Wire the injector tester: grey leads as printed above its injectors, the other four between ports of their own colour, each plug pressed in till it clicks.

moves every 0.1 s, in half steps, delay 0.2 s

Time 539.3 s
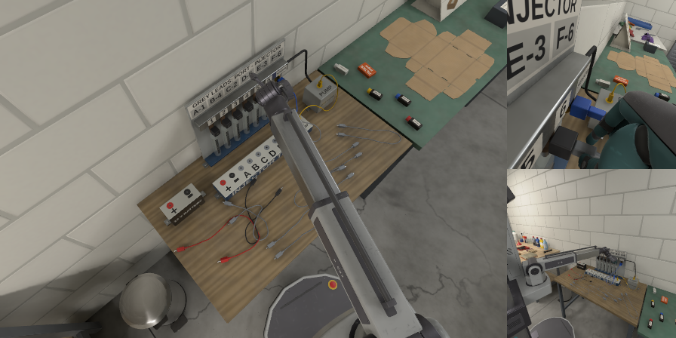C564 R520738441476592530579500562000t513539621i515568623m507532570r492529565l483531557e522692383

R531460477500504500500t501493501i500499500l500501506
R554462460503516500500m500502506r500501503
R574472446504528499500i500498500m500501503r500501503l500500502
R592488436504538499500i499498500m500501503r500501503l500501503
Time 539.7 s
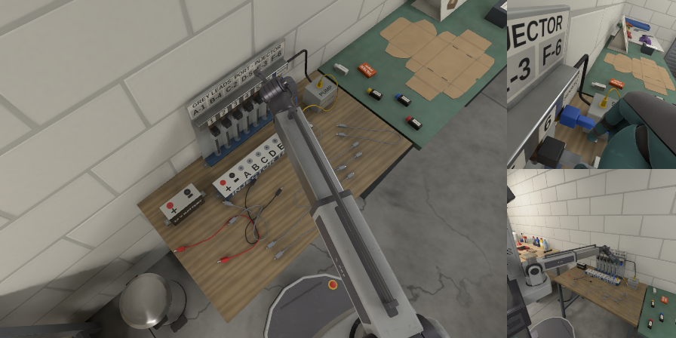C564 R524731439477592531580500561012t515526622i515572623m506534581r492530572l483531564e525686380

R600500434506544500500i500498500m500501504r500501503
R606512434507548499500r500501503l500501502
R606522436507550499500m500501502l500501502
R606534442506554497500l500500504
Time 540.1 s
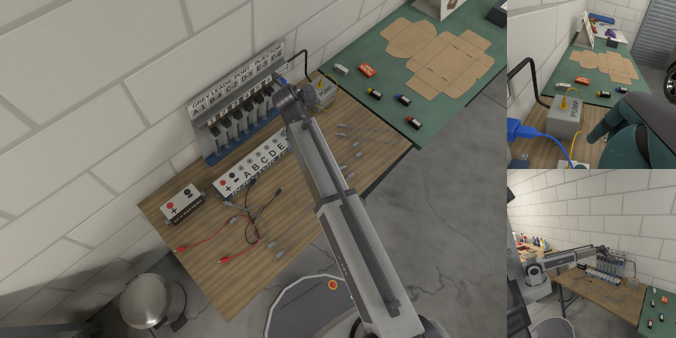C564 R543727426485591539592498539012t515526622i515570623m506535585r492531575l482532567e534684369

R606544448506556497500l500500503
R603554453507558499500
R600564459507560499500
R595576470507562496500
